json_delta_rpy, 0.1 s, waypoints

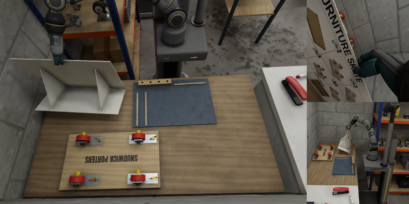R 369 -489 340, -1 -38 -92, 100 6 -3, 0, tips 12 38 103, 20 50 104, 5 48 104. Base. Camera 844 -85 890, -44 -4 -90, 1 100 -5

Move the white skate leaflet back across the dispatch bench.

{"arm": {"position": {"x": 0.0, "y": 0.0, "z": -40.0}, "rotation": {"roll": -0.2, "pitch": 0.1, "yaw": -2.8}, "thumb": {"thumb_x": -1.3, "thumb_y": 9.0, "thumb_z": -4.0}, "index": {"index_x": -0.3, "index_y": -4.1, "index_z": -1.8}, "middle": {"middle_x": -0.3, "middle_y": -5.5, "middle_z": -2.4}}, "base": {"forward": 0.6, "left": 0.2, "turn_left": 0.0}}
